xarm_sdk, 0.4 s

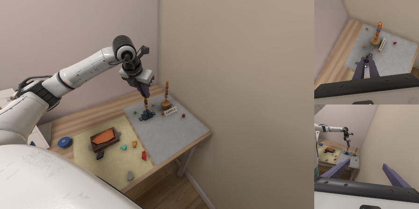R 279 -334 488, 67 66 -34, 74 -62 26, 128. L 524 303 166, 38 1 -93, 3 -100 0, 15. Base. Head 28 43. Camera 144 39 519, 65 34 -68, 46 -89 0
right.set_servo_cartesian([278.8, -334.5, 488.1, 142.5, -64.4, 84.9])
right.set_gripper_position(850)
left.set_servo_cartesian([524.3, 302.8, 166.0, -179.9, -22.1, 2.0])
left.set_gripper_position(100)
base.move(0.0, 0.0, 0.0)
head.move(27.6, 42.6)

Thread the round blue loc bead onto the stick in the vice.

left.set_servo_cartesian([524.0, 302.8, 164.4, -179.9, -22.1, 1.9])
left.set_gripper_position(186)
